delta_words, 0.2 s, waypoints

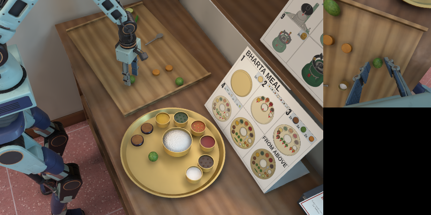R -135 1111 1038, -1 100 1, -44 1 -90, 52. Base. Camera 1151, -1 79 62, 100 1 0

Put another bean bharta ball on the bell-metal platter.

R down 6 tipaway 0 B500500500
